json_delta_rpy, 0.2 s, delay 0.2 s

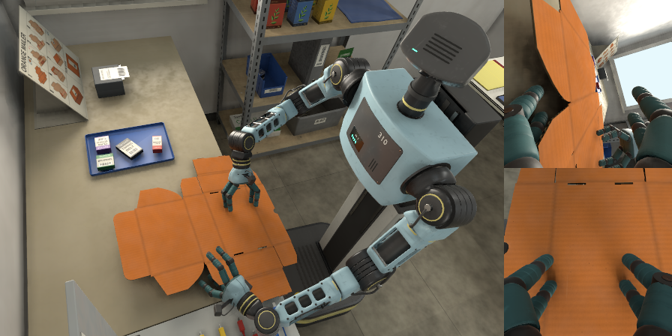R 404 -108 781, 9 58 -81, 98 9 17, 80, tips 19 -48 131, 19 48 131, -19 48 131, -19 -49 131. L 560 106 822, 48 -87 -13, -23 -26 94, 104, tips 19 60 131, 19 -60 131, -19 -61 131, -19 60 131. Base. Camera 677 474 1794, -28 -56 -78, -95 29 13

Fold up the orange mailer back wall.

{"right": {"position": {"x": 0.4, "y": -0.1, "z": -1.2}, "rotation": {"roll": -0.2, "pitch": 2.3, "yaw": 0.1}}, "left": {"position": {"x": 1.4, "y": -9.8, "z": 0.3}}}
